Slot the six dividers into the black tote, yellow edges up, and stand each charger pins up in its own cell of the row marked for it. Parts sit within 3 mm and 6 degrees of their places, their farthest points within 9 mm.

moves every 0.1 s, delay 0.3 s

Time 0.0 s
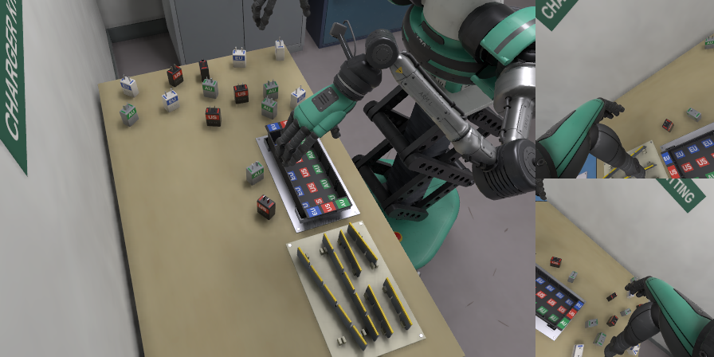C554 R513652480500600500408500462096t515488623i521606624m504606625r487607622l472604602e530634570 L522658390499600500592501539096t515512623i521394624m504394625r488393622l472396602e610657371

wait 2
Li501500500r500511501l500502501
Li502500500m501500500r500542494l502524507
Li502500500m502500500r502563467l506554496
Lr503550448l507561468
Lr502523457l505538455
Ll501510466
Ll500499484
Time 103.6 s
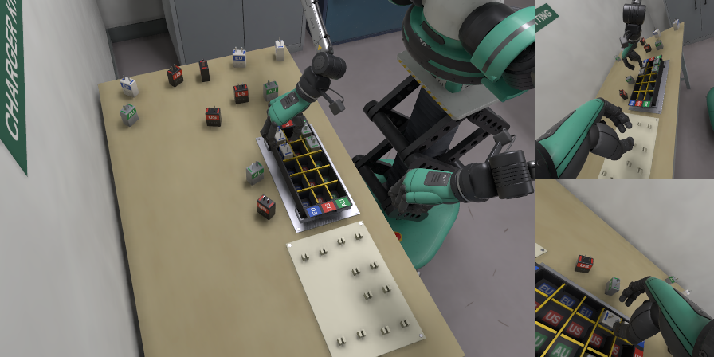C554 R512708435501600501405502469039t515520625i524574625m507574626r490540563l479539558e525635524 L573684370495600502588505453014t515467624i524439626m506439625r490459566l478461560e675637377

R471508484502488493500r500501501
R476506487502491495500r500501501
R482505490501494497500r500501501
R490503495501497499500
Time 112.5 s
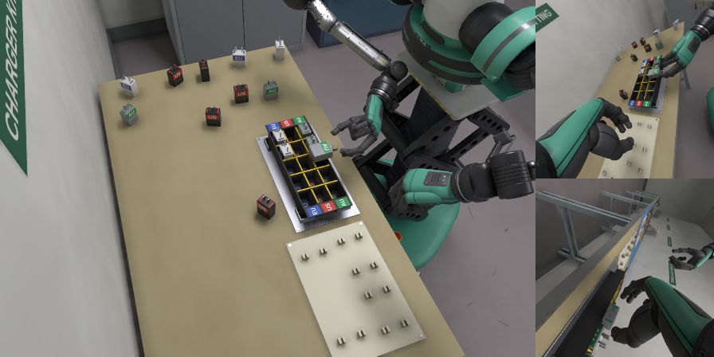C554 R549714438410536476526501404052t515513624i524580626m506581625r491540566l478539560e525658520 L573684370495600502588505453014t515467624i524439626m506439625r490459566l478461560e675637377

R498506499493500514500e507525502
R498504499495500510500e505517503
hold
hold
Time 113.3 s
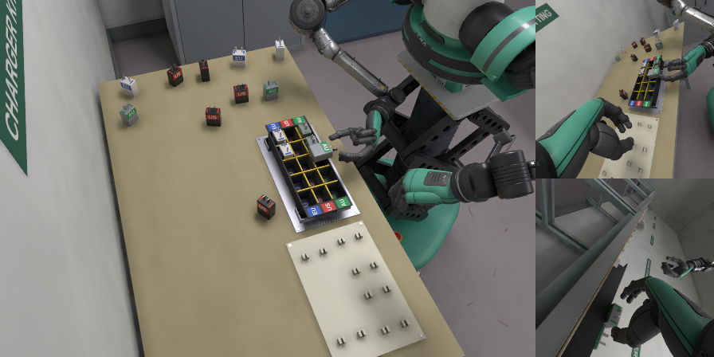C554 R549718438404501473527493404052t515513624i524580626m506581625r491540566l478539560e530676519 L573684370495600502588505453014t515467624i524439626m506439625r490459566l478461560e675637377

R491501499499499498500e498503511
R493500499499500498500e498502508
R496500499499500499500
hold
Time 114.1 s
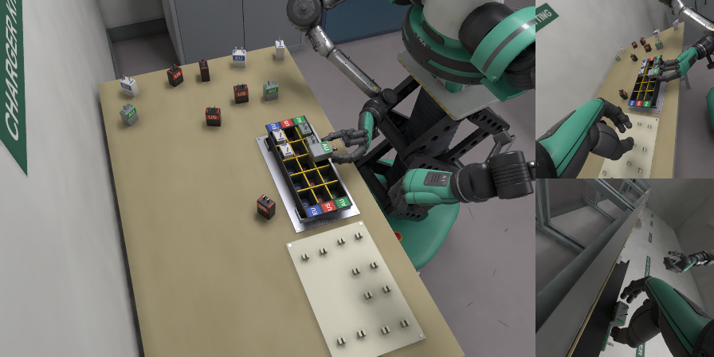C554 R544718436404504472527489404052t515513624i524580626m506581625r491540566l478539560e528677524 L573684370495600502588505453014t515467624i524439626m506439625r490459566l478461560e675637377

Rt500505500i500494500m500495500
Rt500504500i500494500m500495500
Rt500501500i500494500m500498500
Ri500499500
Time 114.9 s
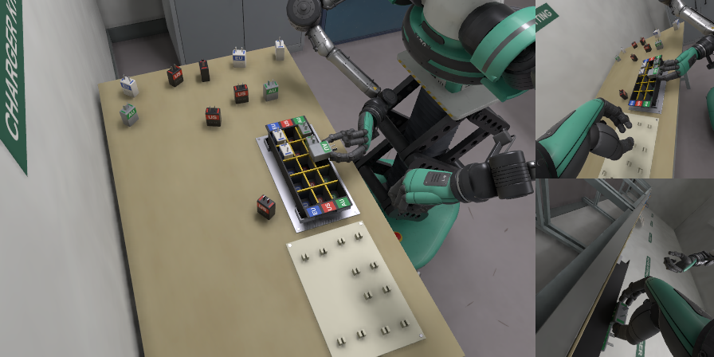C554 R544719436404504472527489404038t515520625i524572626m506574626r491540566l478539560e528677524 L573684370495600502588505453014t515467624i524439626m506439625r490459566l478461560e675637377

Ri499492499m500492498r499500497l501500497
Rl500500498
Rr500500497l500500498
hold
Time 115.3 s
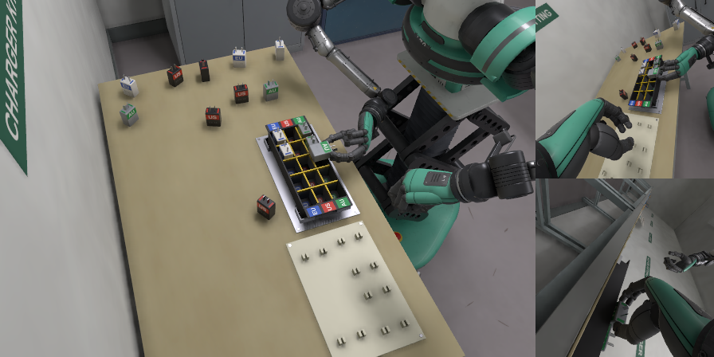C554 R544719436404504472527489404036t515522624i524572626m506573625r491540563l479540556e528677524 L573684370495600502588505453014t515467624i524439626m506439625r490459566l478461560e675637377

Rt501515497r500501497l500501498
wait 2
R500497500r500501498l500501498
R500493500500500499500
R500489499501500495500
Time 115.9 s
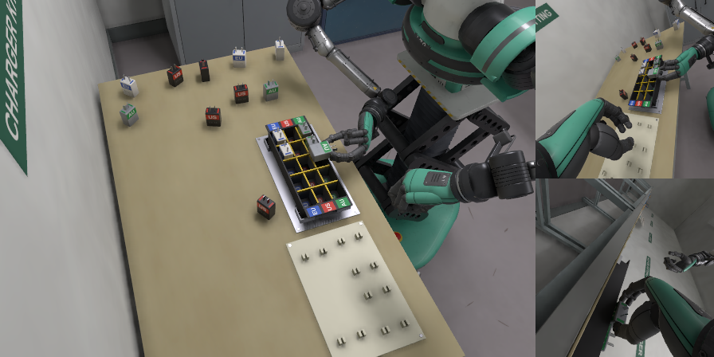C554 R544719436404504472527489404036t515522624i523571626m506573625r490541558l479540553e528677524 L573684370495600502588505453014t515467624i524439626m506439625r490459566l478461560e675637377

R500485498503500491500r499501499l500501499
R499484496504499488500
R498484494505499485500
R498484492505500483500e494483508
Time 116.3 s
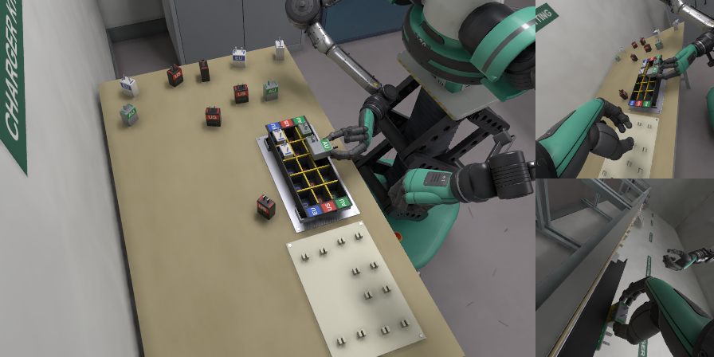C554 R543716436404509472527489404036t515522624i523571626m506573625r490542556l478541551e528676525 L573684370495600502588505453014t515467624i524439626m506439625r490459566l478461560e675637377

R497484491506500483500
R497486490506499483500
R497488490505499483500
R498488490505500483500
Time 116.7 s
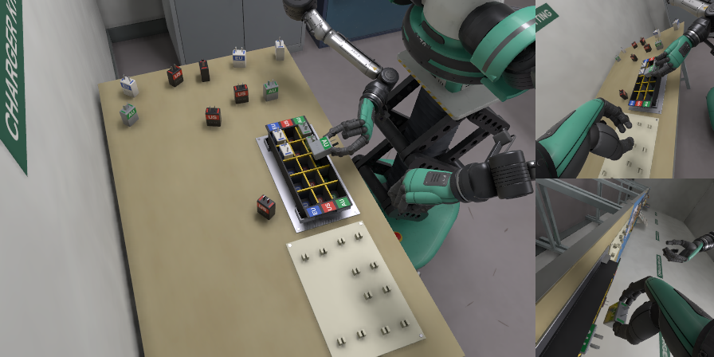C554 R543710433409533473525490404036t515522624i523571626m506573625r490542556l478542551e525670529 L573684370495600502588505453014t515467624i524439626m506439625r490459566l478461560e675637377

R497490490506500483500
R497491489506500482500
R497491489505500482500
R498492490505499483500e498488499
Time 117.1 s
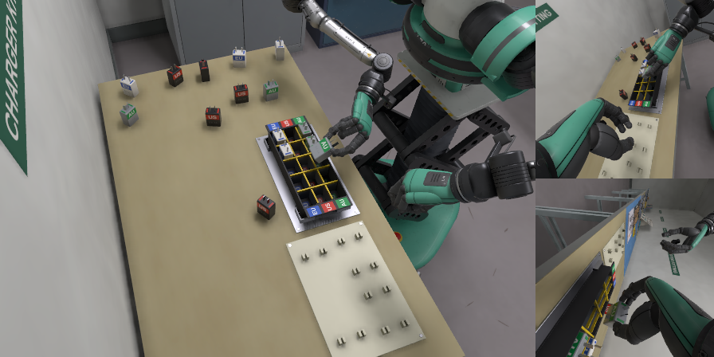C554 R542705429421557476524492403036t515522624i523571626m506573625r490542556l478542551e524664531 L573684370495600502588505453014t515467624i524439626m506439625r490459566l478461560e675636377

R498493490505499483500e498488498
R498494491505500483500
R497496492506500483500
R497498494506499483500
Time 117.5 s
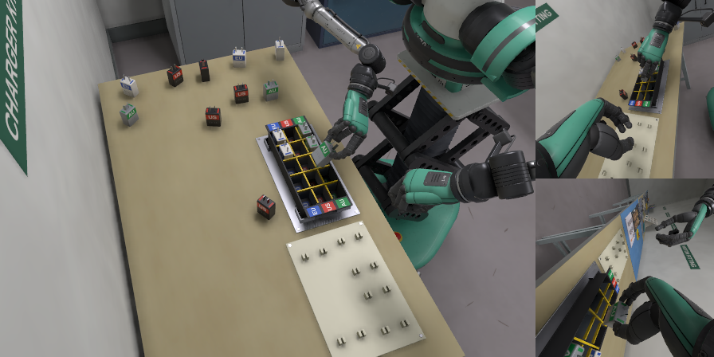C554 R542703424439577481523494403036t515522624i523571626m506573625r490542556l478542551e523660531 L573684370495600502588505453014t515467624i524439626m506439625r490459566l478461560e675637377

R497499495505499482500
R496499496505500482500
R496500496506500483500
R497502496506500483500
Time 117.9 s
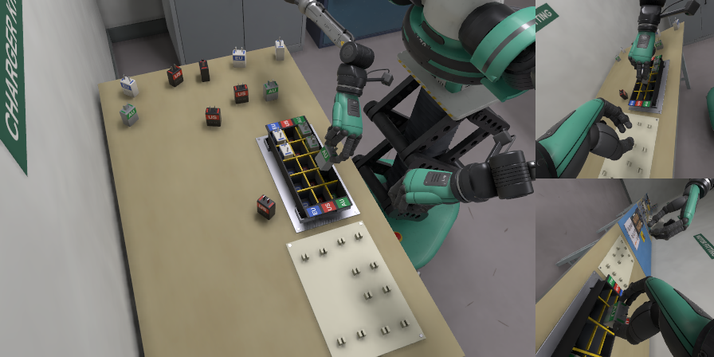C554 R541702421461591488522497403036t515522624i523571626m506573625r490542556l478542551e523657530 L573684370495600502588505453014t515467624i524439626m506439625r490459566l478461560e675637377

R497502496505500483500
R498503497504500485500
R498504498504500488500
R499503499502500493500
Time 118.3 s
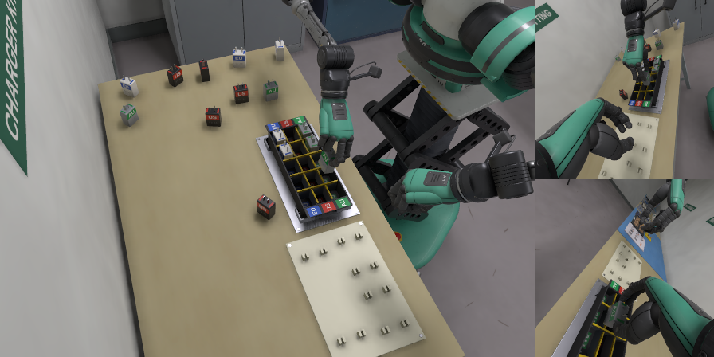C554 R541703420486599496522499402036t515522624i523571626m506573625r490542556l478542551e523658528 L573684370495600502588505453014t515467624i524439626m506439625r490459566l478461560e675637377

R500501500
R500500501500500500500
hold
hold
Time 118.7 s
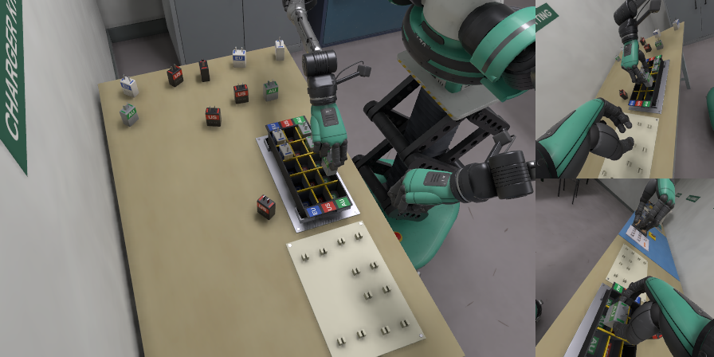C554 R541704419502600500522500402036t515522624i523571626m506573625r490542556l478542551e524662526 L573684370495600502588505453014t515467624i524439626m506439625r490459566l478461560e675637377

R499505500501500501500
R498512499501499501500e501500498
R498518499
R499520500
R501521501
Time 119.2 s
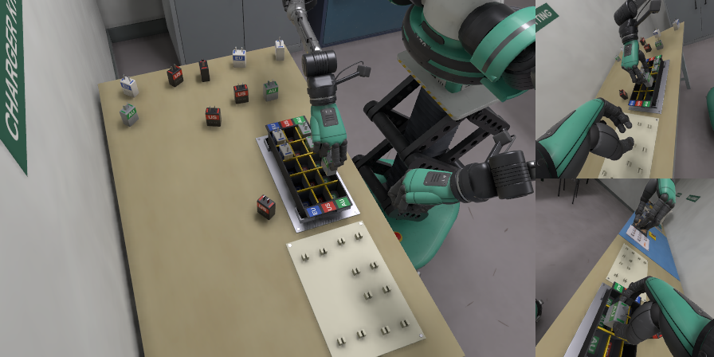C554 R541705419501600501522500402036t515522624i523571626m506573625r490542556l478542551e524662526 L573684370495600502588505453014t515467624i524439626m506439625r490459566l478461560e675637377

R501518501
R501514501
R500510500t501511498i500494499m499495499r500501500
R500505500t500504500i500498500m500498500r500501500
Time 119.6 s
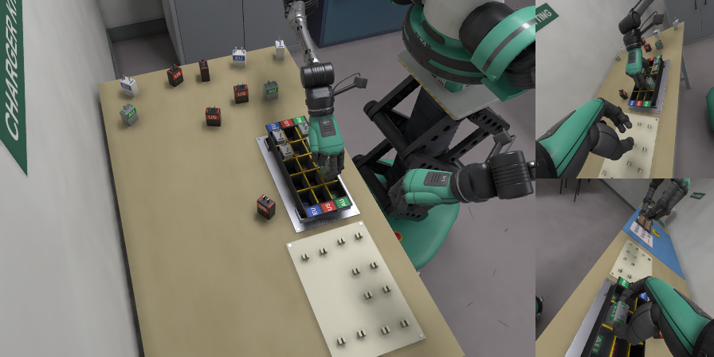C554 R540713419501600501523501403036t515522624i523571626m506573625r490542556l478542551e524665526 L573684370495600502588505453014t515467624i524439626m506439625r490459566l478461560e675637377

R501502500t500499500i500501500m500501500r500499500
R500501500t500499500i500501500r500499500
Rt500499500i500502500m500502500
Rt500498500i500503500m500502500
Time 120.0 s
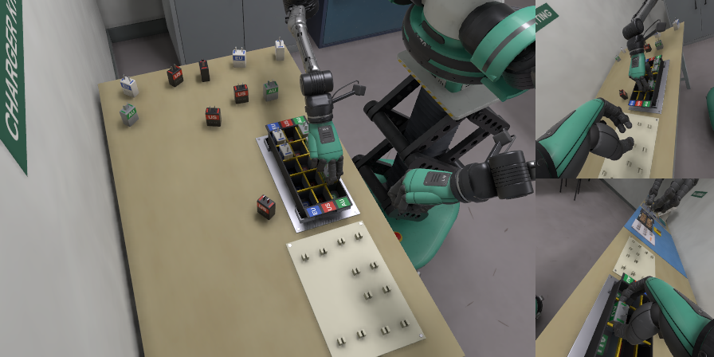C554 R540718419501600501523501403037t515521625i524572626m506573626r490543556l478542551e525667526 L573684370495600502588505453014t515467624i524439626m506439625r490459566l478461560e675637377

Rt500495500i500507500m500505500r500500501l500499501
Ri500505500r500498503l501497503
Rm500502500r500499506l500499504
R501496501t500499500r500499504l501498504
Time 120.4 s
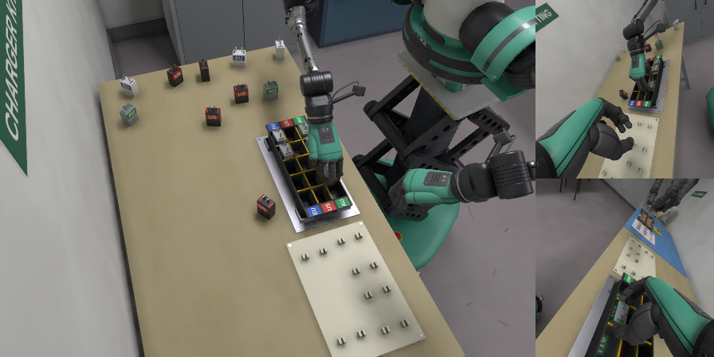C554 R540719419501600501523501403040t515519625i524573626m506575626r490542556l478542551e525667526 L573684370495600502588505453014t515467624i524439626m506439625r490459566l478461560e675637377

R500480500r500500503l501499505
R498464502t500504500i500496500m500497500r500500505l501499505
R493460514500502500500t500506500i500494500m500494500e494480512
R487465528500504500500e493483528
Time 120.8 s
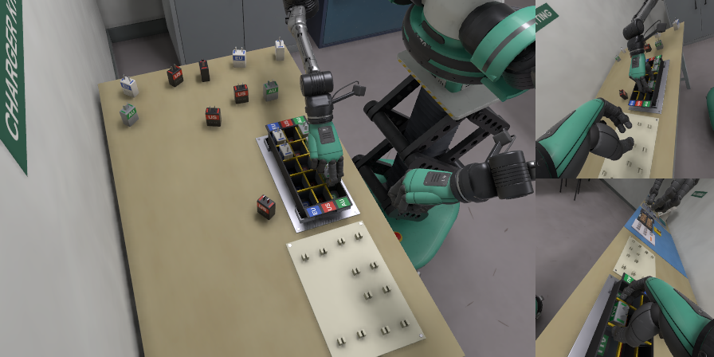C554 R540719419501600501523501403049t515515625i524579626m506579626r490540560l478540554e525667526 L573684370495600502588505453014t515467624i524439626m506439625r490459566l478461560e675637377

R480480540500504500500t501505499i500497499m500497499e494490540
R476494547500504499500t500502500m500499500
R475502549500504499500
R475503549500504500500t500499500
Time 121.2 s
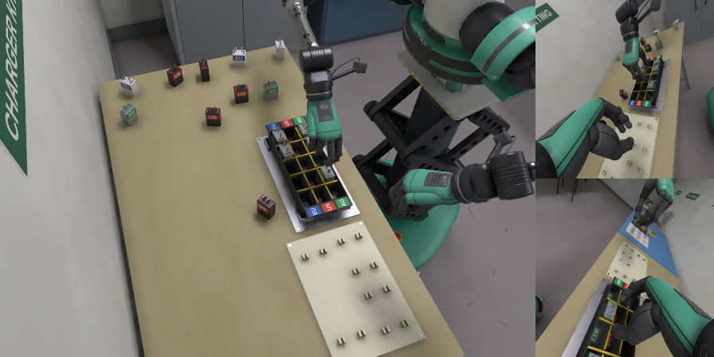C554 R537703425500600501520501402040t515519625i524574626m506574626r490540566l479539560e523660532 L573684370495600502588505453014t515467624i524439626m506439625r490459566l478461560e675636377

R475504550501504500500
R475503550501504500500e512497547
R475503550500504500500e515496545
R475503549500504500500e518497543
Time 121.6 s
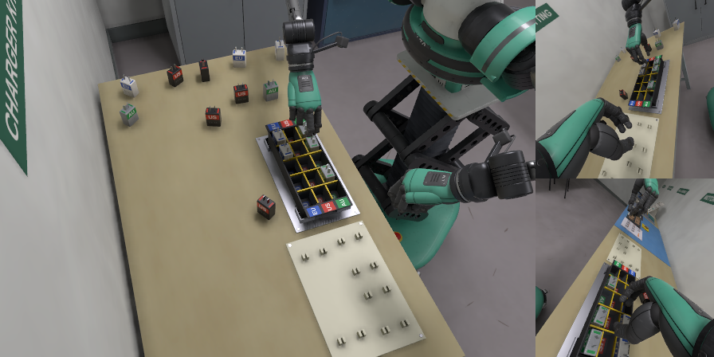C554 R527702446500600500514500401037t515521625i524572625m506573626r490540566l479539560e523661554 L573684370495600502588505453014t515467624i524439626m506439625r490459566l478461560e675637377

R475504549500504499500e520497539
R474503550501504499500
R474503550501504500500
R475503549500504500500
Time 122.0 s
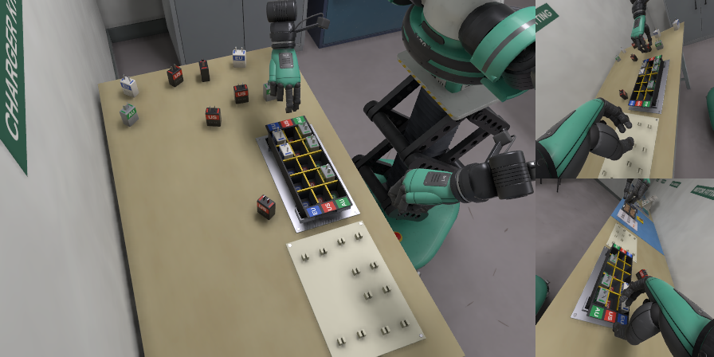C554 R517703465500600499508499400037t515521624i524573625m506573626r490540566l479539560e530660574 L573684370495600502588505453014t515467624i524439626m506439625r490459566l478461560e675637377

R474503549500504500500
R474503549500504500500
R475503549500504500500
R475503549500504500500
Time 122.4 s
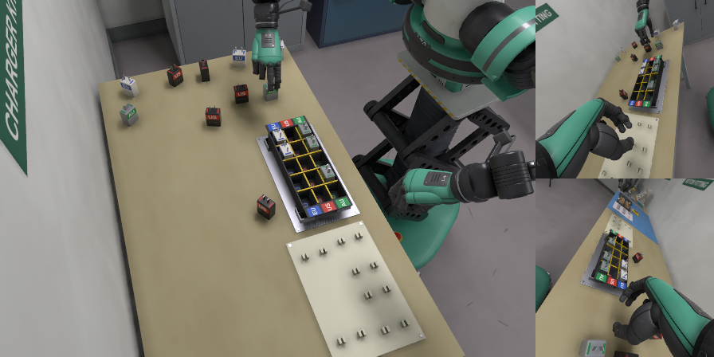C554 R505705489501600499501499400037t515521624i524573625m506573626r490540566l479539560e540658589 L573684370495600502588505453014t515467624i524439626m506439625r490459566l478461560e675636377

R475504550501504500500
R474504550501504500500
R475506548500504500500
R476507546500504500500
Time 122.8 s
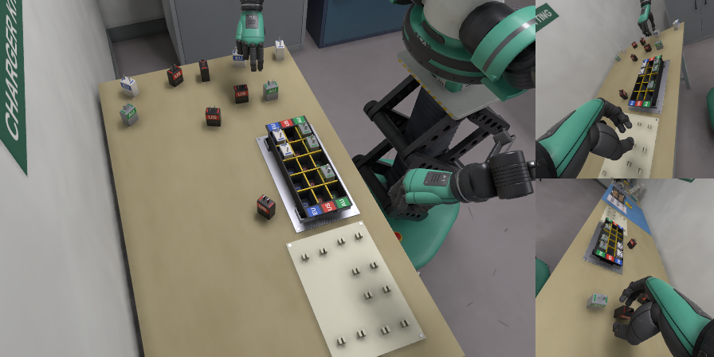C554 R494706511501600498495498400037t515521624i524573625m506573626r490540566l479539560e549656597 L573684370495600502588505453014t515467624i524439626m506439625r490459566l478461560e675636377

R480510538500503500500
R486511528501502500500
R493508515
hold
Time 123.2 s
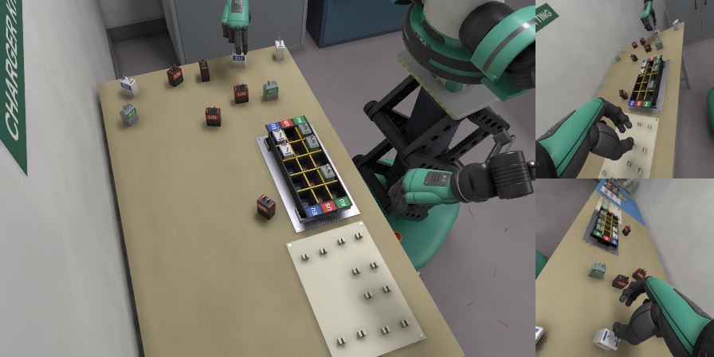C554 R484709532501600498489498401037t515521624i524573625m506573626r490540566l479539560e553654601 L573684370495600502588505453014t515467624i524439626m506439625r490459566l478461560e675636377

R500499500
hold
hold
hold
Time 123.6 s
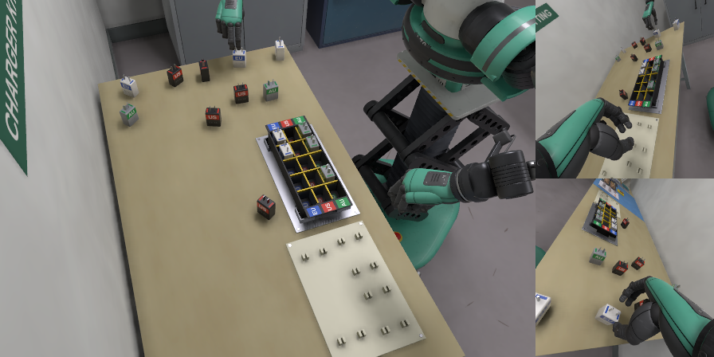C554 R480712539501600498488498401037t515521624i524573625m506573626r490540566l479539560e554655601 L573684370495600502588505453014t515467624i524439626m506439625r490459566l478461560e675636377

R502507498499500501500
R504514496
R503517497499501500500
R501517499t500503500i500498500m500496499
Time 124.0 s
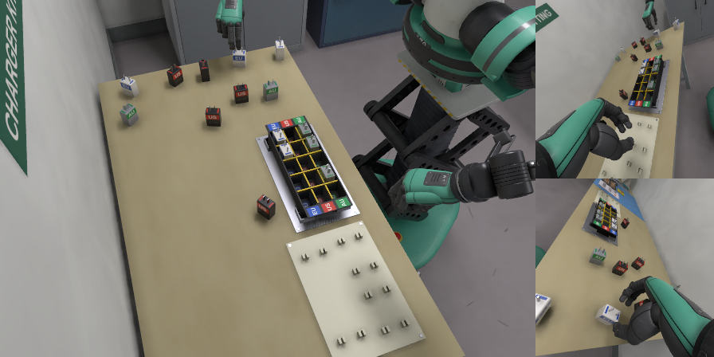C554 R480712539500600498488498401037t515521624i524573625m506573626r490540566l479539560e554655601 L573684370495600502588505453014t515467624i524439626m506439625r490459566l478461560e675636377

R500513500500500500500t500505500i500496500m500494499
R501508500m500495500
Rt500504500i500496500m500496500
Rt500504500i500496500m500496500
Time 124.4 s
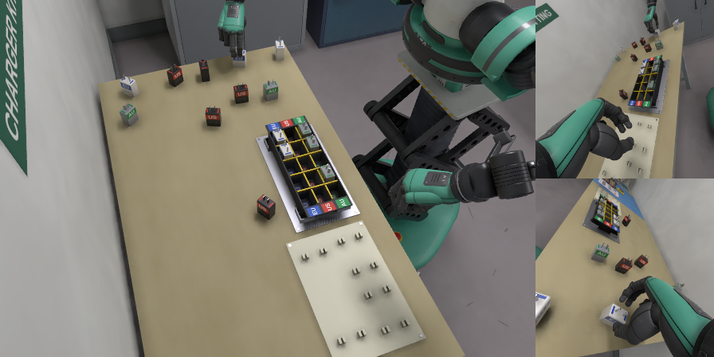C554 R481719538500600497487497401034t515522624i524571625m506571625r490540566l479539560e554656601 L573684370495600502588505453014t515467624i524439626m506439625r490459566l478461560e675636377

Rt500504500i500496500m500495500
Rt500499500i500496500m500501500
Ri500496500m500501500
Rt500504499i499500500m500498499
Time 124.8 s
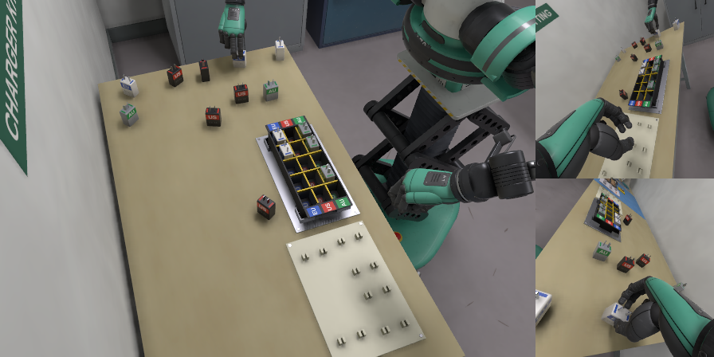C554 R481720538500600497487497401025t515527624i524566625m506566625r490540566l479539560e554656601 L573684370495600502588505453014t515467624i524439626m506439625r490459566l478461560e675636377

Rt501511498i499499500m500495499r500500498l500500498
Rt501515497i499497499m500493498r500500497l501500497
R500498500t501512497i500495498
R500488498500502500500i500494498m499493497r500500497l501501497
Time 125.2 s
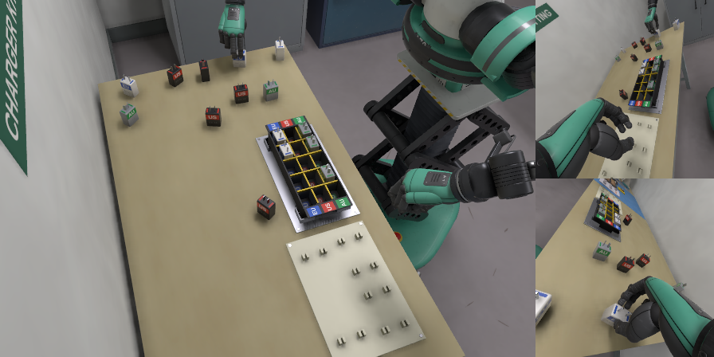C554 R481720538500600497487497401025t515525625i524564625m506566625r490540566l479539560e554656601 L573684370495600502588505453014t515467624i524439626m506439625r490459566l478461560e675636377

R502477493500505500500r500500497
R507469481500508500500l500500498
R511467468500511500500t500512497m500494498r500501497l500500498
R514472459500513500500
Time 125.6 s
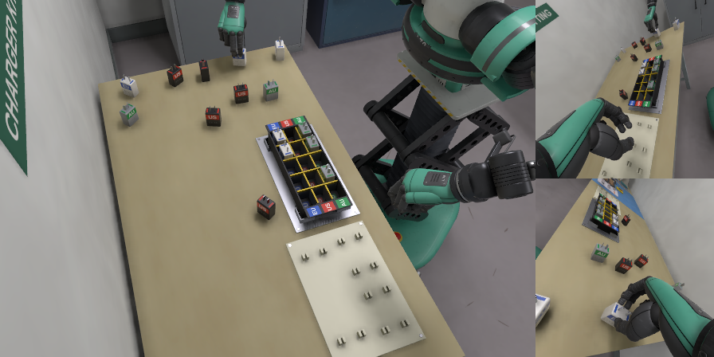C554 R481717538500600497485497401022t515528624i524565625m506565625r490540562l479540556e554656601 L573684370495600502588505453014t515467624i524439626m506439625r490459566l478461560e675636377

R517478453499513500500r500501497l500501498
R518483450499513500500
R517487449499513500500e484501489
R518490448499513500500i499495499m500493498r500501498l500501499
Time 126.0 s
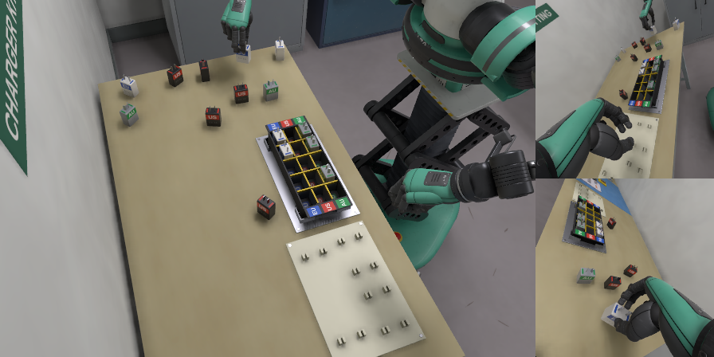C554 R485706526500600498471498404022t515528624i524565625m506565625r490541559l479540554e555653602 L573684370495600502588505453014t515467624i524439626m506439625r490459566l478461560e675636377

R518490448500513500500
R518491448500514499500
R518491449499514500500
R518491449499513500500
